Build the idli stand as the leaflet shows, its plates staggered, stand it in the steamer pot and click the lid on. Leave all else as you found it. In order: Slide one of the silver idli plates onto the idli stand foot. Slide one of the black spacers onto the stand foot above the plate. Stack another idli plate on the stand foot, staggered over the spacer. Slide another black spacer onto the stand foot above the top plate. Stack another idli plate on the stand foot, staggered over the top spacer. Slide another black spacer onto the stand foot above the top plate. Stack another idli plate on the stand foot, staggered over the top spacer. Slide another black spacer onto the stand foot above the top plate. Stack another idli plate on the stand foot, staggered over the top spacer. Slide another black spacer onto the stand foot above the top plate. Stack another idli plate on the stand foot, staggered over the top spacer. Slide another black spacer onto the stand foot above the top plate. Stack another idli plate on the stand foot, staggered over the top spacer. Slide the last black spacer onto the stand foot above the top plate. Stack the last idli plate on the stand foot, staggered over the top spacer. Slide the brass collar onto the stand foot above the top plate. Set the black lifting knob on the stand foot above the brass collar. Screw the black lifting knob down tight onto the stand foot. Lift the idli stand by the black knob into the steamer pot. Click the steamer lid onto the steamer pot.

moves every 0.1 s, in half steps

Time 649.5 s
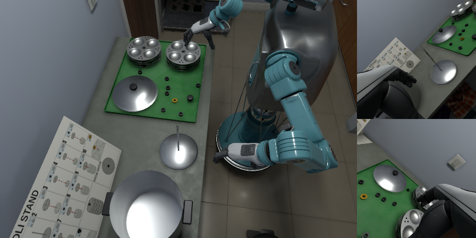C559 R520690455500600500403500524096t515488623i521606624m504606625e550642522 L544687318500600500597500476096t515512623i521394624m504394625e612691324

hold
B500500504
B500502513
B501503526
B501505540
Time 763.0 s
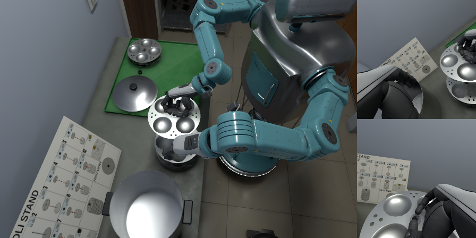C559 R494686359479584450408500539007t518531607i518562608m507545563e523647446 L507658313512599508599489490096t515512623i521394624m504394625e585644317

R511506463498486501500e503532480
R504502488
hold
hold
hold
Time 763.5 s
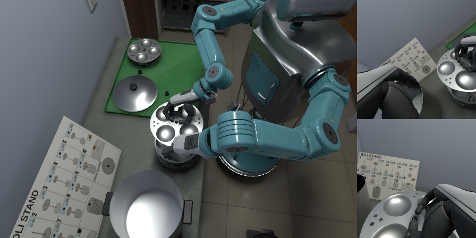C559 R496687354482584449406500534007t518531607i518562608m507545563e524651443 L507658313512599508599489490096t515512623i521394624m504394625e585644317

hold
R501502502500502500500
R499508503500504500500
R501518502500504500500
R501522502
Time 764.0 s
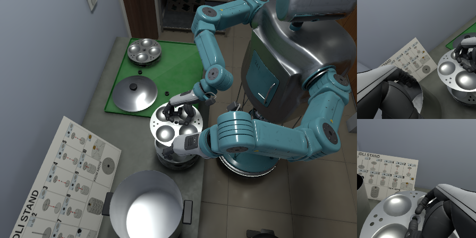C559 R496689355481584449407500536007t518531607i518562608m507545563e524652443 L507658313512599508599489490096t515512623i521394624m504394625e585644317

R500524500
R500526500
R500532500
R498538501e493528499
R498550501e490548497
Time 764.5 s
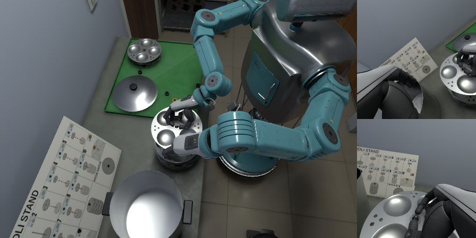C559 R496697355480584449407500536007t518531607i518562608m507545563e523656442 L507658313512599508599489490096t515512623i521394624m504394625e585644317

R500564500
R500572500
R500574500e496556501
R500562500e497556499
R498546501
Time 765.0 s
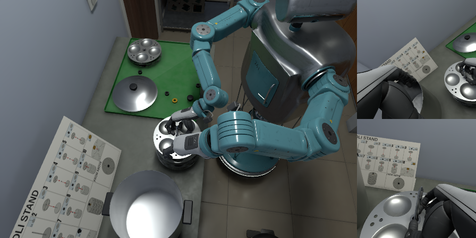C559 R496715355481584449407500536008t518531607i518562608m507545563e521670442 L507658313512599508599489490096t515512623i521394624m504394625e585645317

R500524500
hold
R500502500
Rt502506497i501493496
Rt501504498i501495497
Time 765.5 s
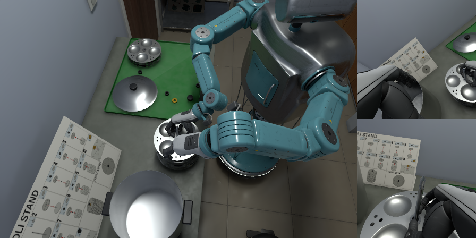C559 R496718355480584449407500536008t518531607i518562608m507545563e521672442 L507658313512599508599489490096t515512623i521394624m504394625e585645317

Rt500502499i500498499
Rt499500500i500501500
Rt499498500i500502500
Rt499497500i500503500
Rt499496500i499505500m500500501
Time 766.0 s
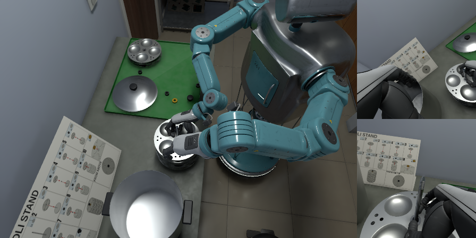C559 R496718355480584449407500536010t518529607i518563608m507545563e521672442 L507658313512599508599489490096t515512623i521394624m504394625e585645317

Rt499493500i499507500m500499505
Rt499495500m500498507
Rm500499507
Rm499500506
hold
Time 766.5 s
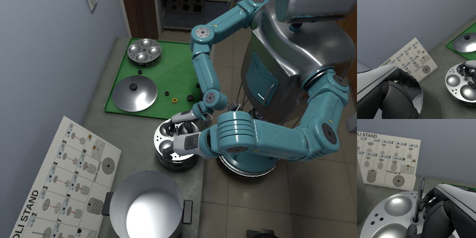C559 R496718355480584449407500536019t516523607i517570608m507543571e521672442 L507658313512599508599489490096t515512623i521394624m504394625e585645317

R500498500m500500503
R501496504
R510488524
R517480547500504500500
R525474563500516500500
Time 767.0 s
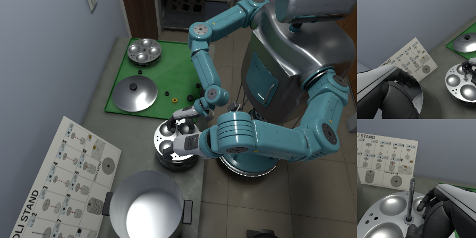C559 R497715360480584449407500537019t516523607i517570608m506543574e519671446 L507658313512599508599489490096t515512623i521394624m504394625e585645317

R528474571500530500500
R523482573502536499500
R513492575502538499500
R503504577502540499500
R495514578500540500500e490494519
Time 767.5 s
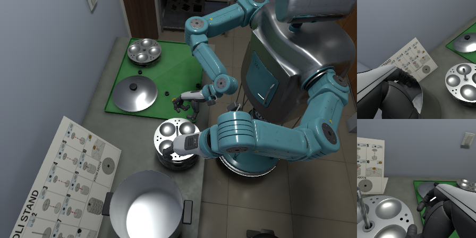C559 R501712379465584458422500563019t516523607i517570608m506543574e515669451 L507658313512599508599489490096t515512623i521394624m504394625e585645317

R492518577500540500500e491478521
R490516577502540499500e492474518
R492516577502538499500e493472520
R490518577502538499500e493474520
R490518577502540499500e494472522
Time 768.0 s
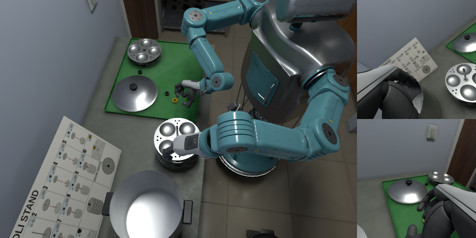C559 R498716400453583472449500586019t516523607i517570608m506543574e513663457 L507658313512599508599489490096t515512623i521394624m504394625e585644317

R489518575501540497500e496470521
R490518573500538500500e497474519
R492524570500538500500e498478516
R492536561502538499500e500484506
R491546553501538497500e503490497
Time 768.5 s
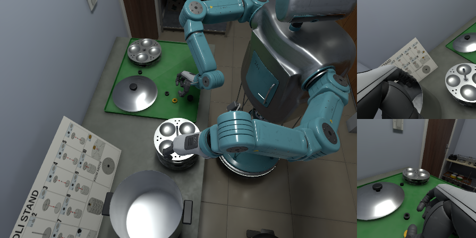C559 R495723420446584490482500598019t516523607i517570608m506543574e512657462 L507658313512599508599489490096t515512623i521394624m504394625e585644317

R493556546499538498500e501506493
R494560539500536500500e498526494
R496556532500532500500
R496546523500524500500
R499526513500514500500
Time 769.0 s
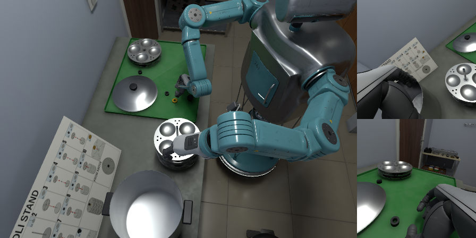C559 R494737431446584507513500599019t516523607i517570608m506543574e512663461 L507658313512599508599489490096t515512623i521394624m504394625e585645317

hold
R500500500
hold
hold
hold
R472514505
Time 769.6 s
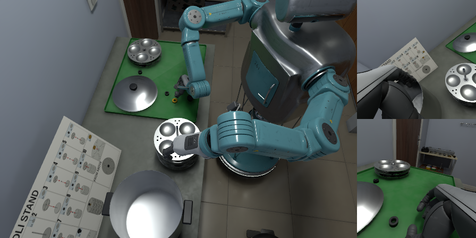C559 R493739431446584508515500599019t516523607i517570608m506543574e511664461 L507658313512599508599489490096t515512623i521394624m504394625e585644317

R445530509
R440538511
R451536507
R472534505
R490530502
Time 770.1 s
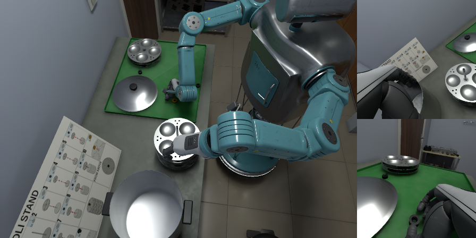C559 R481748433446584508515500599019t516523607i517570608m506543574e511670461 L507658313512599508599489490096t515512623i521394624m504394625e585644317

R498518501
hold
hold
Rt501503500i500497500
Rt501505500i501495500
Ri501495500
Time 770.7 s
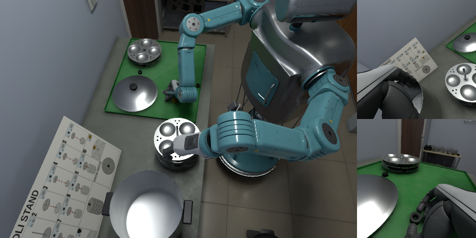C559 R481750433446584508515500599015t517525607i517568608m506543574e511672461 L507658313512599508599489490096t515512623i521394624m504394625e585644317

Rt500503500i500495500
Ri500495500
Rt500502500i500495500
Rt500503500
Rt500500499i500498499
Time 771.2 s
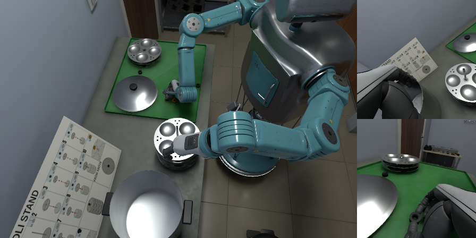C559 R481750433446584508515500599009t517529607i518562609m507543574e511671461 L507658313512599508599489490096t515512623i521394624m504394625e585644317

Rt500502498i501497498m500500497
Rt500503497i501496497
Rt501505498i501495498m500500497
Ri501494498m500500497
R500496500m500500497
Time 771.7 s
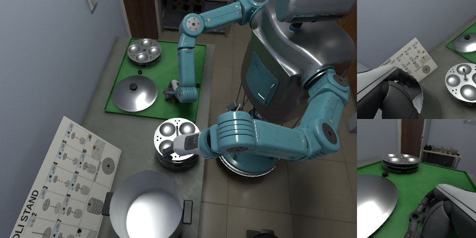C559 R481750433446584508515500599008t518530606i518562608m507543571e511671461 L507658313512599508599489490096t515512623i521394624m504394625e585644317

R501472497t500504498m500500497
R501446493500496500500i501493497m500500497
R505434474502486499500
R509432453502476499500m500500497
R511434437500468500500
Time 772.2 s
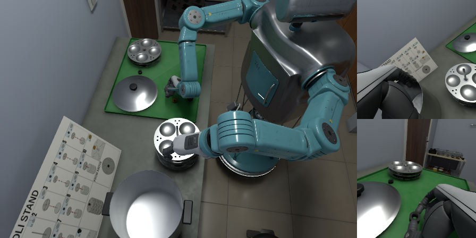C559 R482737428446584503505500600008t518530607i518562608m507543566e512663460 L507658313512599508599489490096t515512623i521394624m504394625e585644317

R513434430500464500500
R512436428500462500500m500501498
R511436426500462500500
R512436428500462500500
R512436428500462500500
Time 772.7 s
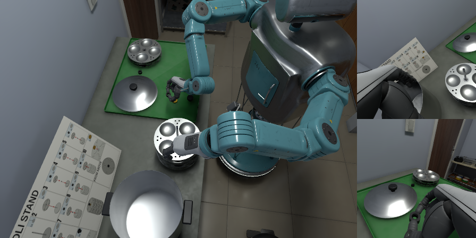C559 R486719408448584485471500596008t518530607i518562608m507544563e516651455 L507658313512599508599489490096t515512623i521394624m504394625e585644317

R512438428500462500500e514472488
R512436428498462501500e508486493
R512436428498462501500e502498495
R510436429500464500500i501493496m500501499e500512494 Le500498500
R510438427500464500500t499505497i501492496e500520489
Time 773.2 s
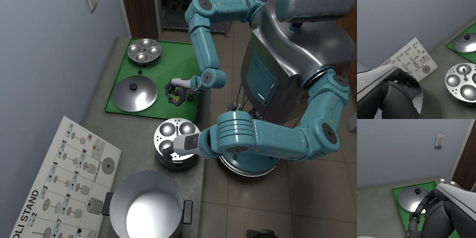C559 R490702388456584468440500580009t518530607i518562608m507545563e519649452 L507658313512599508599489490096t515512623i521394624m504394625e585644317

R510440427500462500500e501520487
R511446425498462501500e509504484
R512456422498462501500t500505497e515494479
R512474418498462501500
R512492418498464501500
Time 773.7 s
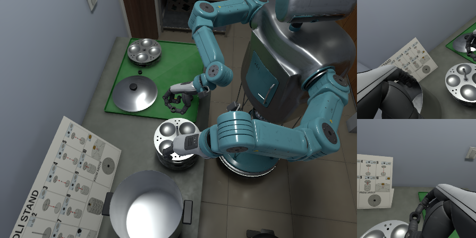C559 R493690367470584455417500555009t518530607i518562608m507545562e522650446 L507658313512599508599489490096t515512623i521394624m504394625e585644317

R511504426498470501500
R510508440500476500500
R506506465500486500500
hold
hold
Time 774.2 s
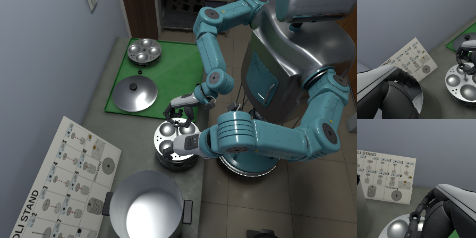C559 R496690354479584451408500540009t518530607i518562608m507545562e525652441 L507658313512599508599489490096t515512623i521394624m504394625e585644317

hold
R501504504
R500510506
R500518504
R501524502e493522503
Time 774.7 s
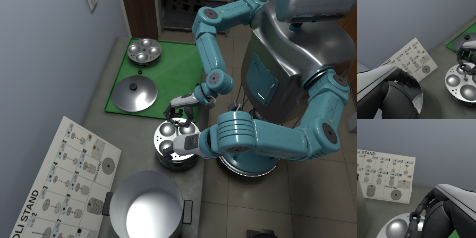C559 R496692355479584450408500540009t518530607i518562608m507545562e524652441 L507658313512599508599489490096t515512623i521394624m504394625e585644317

R500528500e492530501
R500532500e493530503
R500542500
R500556500e494540500
R500568500e493556499
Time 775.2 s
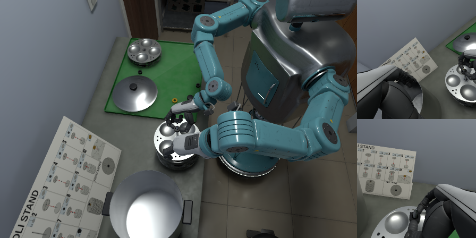C559 R496703355479584450408500540009t518530607i518562608m507545562e523661441 L507658313512599508599489490096t515512623i521394624m504394625e585644317

R500574500e496554500
R500564500e499542498
R500550500e501536502
R500528500e500524500
hold
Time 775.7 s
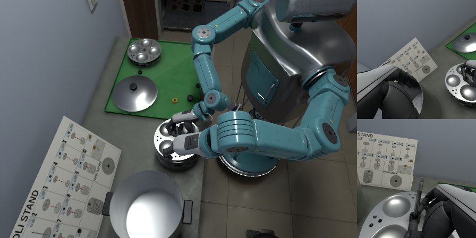C559 R496717355478584450408500540009t518530607i518562608m507545562e522672441 L507658313512599508599489490096t515512623i521394624m504394625e585644317

hold
hold
R500500500t499504498i501494497
Rt500501499i501498499
Rt500499500i500501500
